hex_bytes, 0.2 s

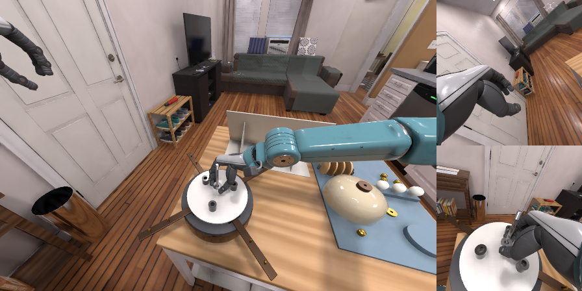R -2 375 269, -34 90 -27, -61 0 79, 20, tips 15 29 124, 22 64 125, 4 65 125. L -387 80 334, -1 94 34, 5 34 -94, 33, tips 15 -23 124, 21 -71 125, 4 -71 125. Base. Head 0 39. Camera 543, 0 63 78, 100 0 0

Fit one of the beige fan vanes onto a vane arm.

8058008096DE807A62F1A800800800800800800800800800800800800800800800A91800800800800800800800800800800800800800800
